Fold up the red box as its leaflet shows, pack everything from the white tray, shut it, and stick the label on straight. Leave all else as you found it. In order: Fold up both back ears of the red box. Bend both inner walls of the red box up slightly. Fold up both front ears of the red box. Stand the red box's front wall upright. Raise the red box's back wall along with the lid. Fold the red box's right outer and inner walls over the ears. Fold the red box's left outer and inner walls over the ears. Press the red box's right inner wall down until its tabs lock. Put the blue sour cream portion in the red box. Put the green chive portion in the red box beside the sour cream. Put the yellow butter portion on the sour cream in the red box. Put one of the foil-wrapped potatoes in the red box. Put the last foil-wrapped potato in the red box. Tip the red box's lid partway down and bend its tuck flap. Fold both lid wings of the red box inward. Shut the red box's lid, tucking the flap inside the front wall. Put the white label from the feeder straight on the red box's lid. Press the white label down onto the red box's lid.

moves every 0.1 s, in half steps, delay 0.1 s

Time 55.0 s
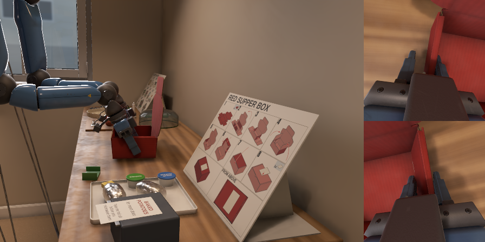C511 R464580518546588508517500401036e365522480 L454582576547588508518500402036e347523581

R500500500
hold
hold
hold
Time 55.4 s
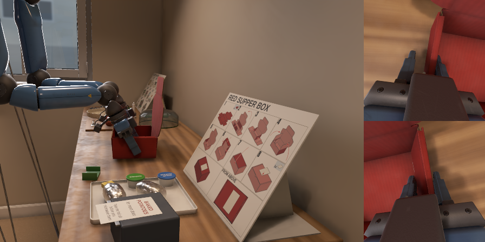C511 R464580518546588508517500401036e365522480 L454582576547588508518500402036e347523581

R501506503494500500490
R502510505488500497490
R502508501488500497490
R501506496492500499500
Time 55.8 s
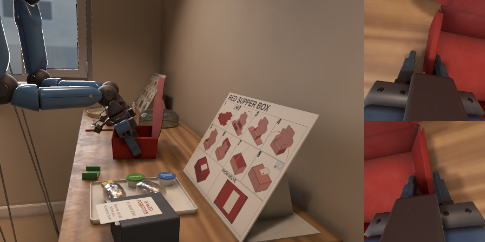C511 R464582519547588504517496402036e366522480 L454582576547588508518500402036e347523581

R500504496
R499502497500500500490
R499500497500500500490
R499500497502500501490
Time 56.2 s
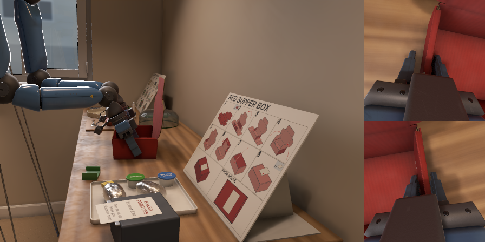C511 R464582518547588502517492402026e366522481 L454582576547588508518500402036e347523581

hold
R500500500500500500490
R500500500498500499492
R499500502500500500492
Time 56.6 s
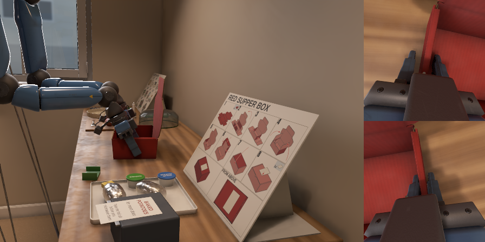C511 R464582518547588502517493402016e366522481 L454582576547588508518500402036e347523581

R498502499498500499493
hold
hold
R501508498494500500508
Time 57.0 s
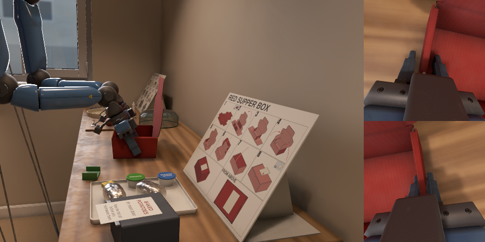C511 R464582518547588505517496402013e365522480 L454582576547588508518500402036e347523581

R501514498496500499500
R501518498500500500500
R499524497504500501508
R499530497506502502500
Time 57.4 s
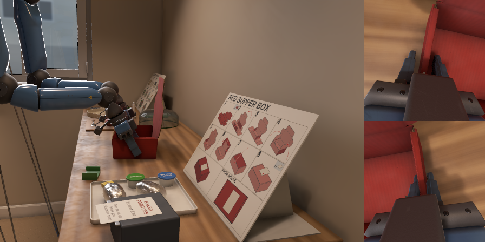C511 R464583519547588507518498402014e366522480 L454582576547588508518500402036e347523581

R500534496502500501508
R500538496
R500540496
R500542496
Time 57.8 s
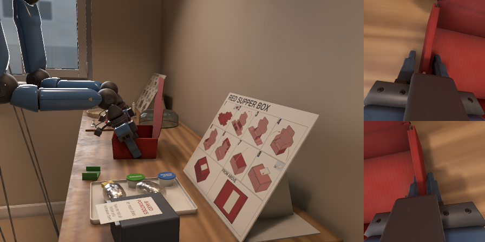C511 R464584519546588508516500401014e366522480 L453581576547588508518500402036e347523581

R500544496
hold
hold
hold
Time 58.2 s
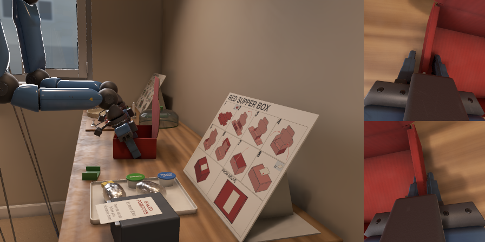C511 R464584519545589508517500401014e367522481 L453581576547588508518500402036e347523581

R502542494500498496522
hold
hold
hold
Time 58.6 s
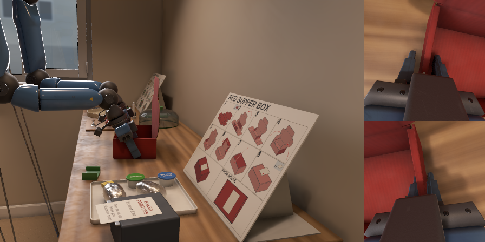C511 R464585519545589508517500401021e367522481 L453581576547588508518500402036e347523581

R504538495 L506500500
R500506496 L504474500
R496464494 L503440499
R493414495 L499416504
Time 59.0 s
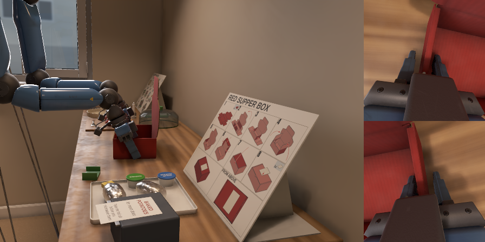C511 R463585518543590507517500401036e367522481 L453579576547588508518500402036e347523581

R487380495502500494540 L494406510500502500504
R485392466501506498500 L493424519500526494500
R496420429499512502500 L496454526501554486500
R518462402500516504500 L499476534503568482500
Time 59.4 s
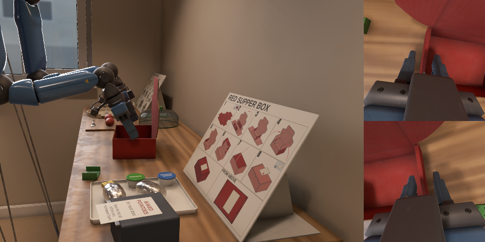C511 R461563515546589507515500401040e362523478 L453560578549587504509500400036e345523582

R538500384500518506500 L503484540503572482500
R556518380500520506500 L505486543504574480500
R568520387500522506500 L505484543502574479500
R571518392498522506500 L503482542502574479500
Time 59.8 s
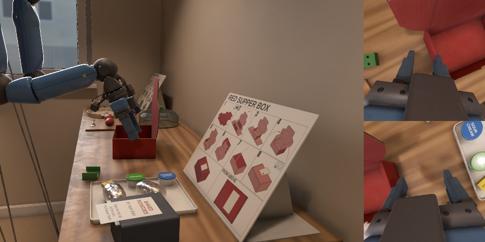C511 R469560491543590502502501400076e366522477 L453556587556579476456504410040e343523583

R572516395498520506500 L501482541504574480500
R566514404498518506500 L501482541504572480500
R557512415499516504500 L502484539503570482500
R537508446499512502500 L500488526501546487500
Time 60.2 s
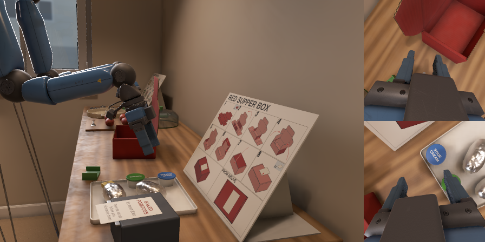C511 R484564468538592495487500401076e382519474 L453552596546572448416516447040e356521590

L499494508500516496500
R499498497
L496500499502500501500
R498498499
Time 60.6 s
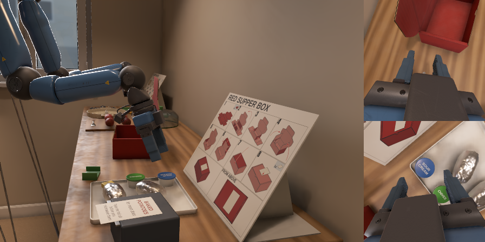C511 R489565461537593493482500402076e388517472 L453550600538570439408520466040e362519595

R503502499
R514532497
R526568495500502500500
R528576494 L500500500
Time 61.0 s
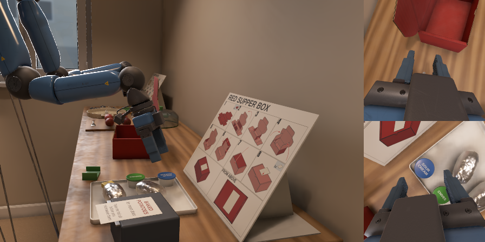C511 R490568461537593493482500402076e389517472 L453550600538570440408521466040e362519595

R524568494500502500497
R515542495
R504516500500500500500
hold
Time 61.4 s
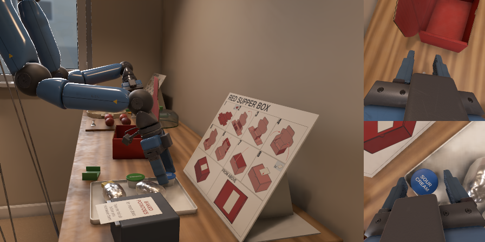C511 R495582460537593493481500402076e395514472 L453550600538570440408520466040e362519595

R500498500500500500497
hold
R500500500500500500497
hold
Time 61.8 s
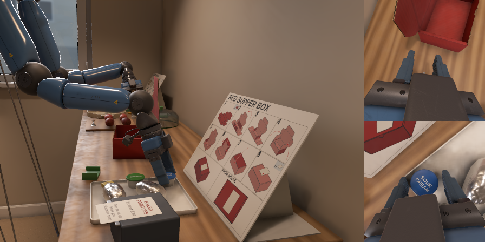C511 R495582460537593493481500402070e395514472 L453550600538570440408520466040e362519595

R500500500500500500497
hold
R500498500500500500497
hold
